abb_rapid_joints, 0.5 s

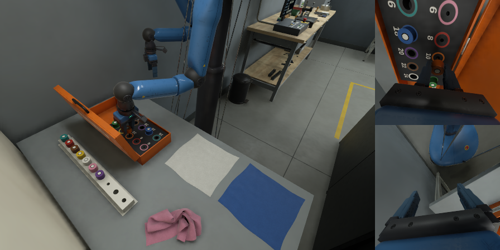R joints -3 -41 137 0 -96 3, 190 -210 132, 0 0 -100, 0 100 0, 94. L joints 8 -1 102 11 -98 -71, 447 223 104, 8 -19 -98, 91 42 0, 31. Torso joints 845. Base. Camera 474 871 701, -33 -64 -69, -90 43 4
T_ROB_R: MoveAbsJ [-2.7,-40.9,136.6,0.0,-95.7,2.7], vmax, fine, tool0;
T_ROB_R: g_MoveTo 94.0;
T_ROB_L: MoveAbsJ [8.0,-0.5,101.8,11.4,-97.9,-71.0], vmax, fine, tool0;
T_ROB_L: g_MoveTo 30.8;
Set_torso [845.0];
Set_base [0.0,0.0,0.0];

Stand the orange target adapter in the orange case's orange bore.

T_ROB_L: MoveAbsJ [8.0,-0.5,101.4,11.4,-97.5,-71.1], vmax, fine, tool0;
T_ROB_L: g_MoveTo 0.0;
Set_base [0.1,0.0,0.0];
